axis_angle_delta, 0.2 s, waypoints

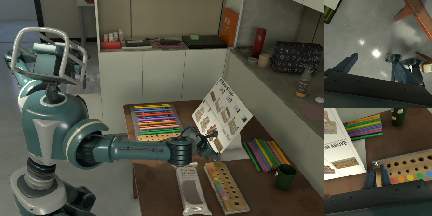R 597 -388 844, 61 -35 -71, -50 -86 0, 15. L 353 441 972, 0 0 -100, 0 -100 0, 110. Base. Camera -355 -1002 1766, 59 62 -52, 74 -67 4

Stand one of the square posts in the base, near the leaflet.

right position: -0.1 0.1 -0.7; rotation: 0.30 0.95 0.08 0.4; gripper: 0.0
base: 0.0 0.0 0.0
